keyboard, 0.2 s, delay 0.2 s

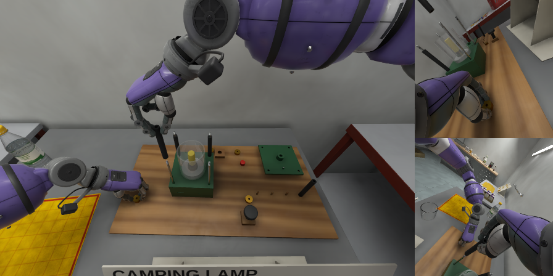R -105 237 247, -5 100 -1, -100 -5 1, 7, tips 14 35 124, 23 56 125, 7 58 125, -10 41 62. L -235 533 228, 0 100 0, -94 0 -34, 15, tips 15 -28 124, 24 -59 126, 7 -56 126, -10 -43 56. Base. Head 0 47. Camera 1288, 0 73 68, 100 0 0

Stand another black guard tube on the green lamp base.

R> x4 L> x15
